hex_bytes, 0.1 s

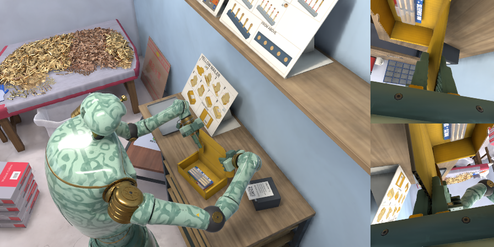R 122 1178 926, -47 64 60, -79 0 -62, 3. L 30 1197 1033, 47 65 -60, 79 0 62, 13. Base. Camera 1346, -3 71 70, 100 4 0

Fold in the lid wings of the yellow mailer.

800800800800800800FFF800800800800800800FF4800800800
